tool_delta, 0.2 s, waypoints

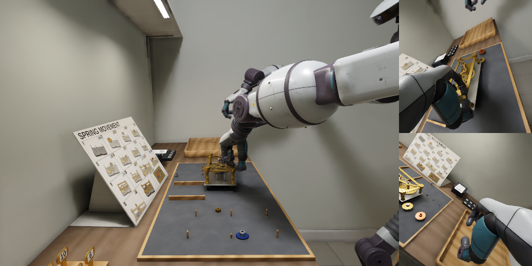R 187 143 1318, 0 100 1, -100 0 -7, 18, tips 24 31 133, 26 85 135, 9 54 93. L 110 270 818, 0 100 0, 48 0 -88, 3, tips 28 -41 132, 31 -73 134, 9 -56 78. Base. Camera 357, 0 16 99, 100 3 0

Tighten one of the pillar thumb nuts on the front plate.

R500501500500500500499t500500500i500500500m500500499 L495500501500500499497t500501500i501500500m500500500 B500500500
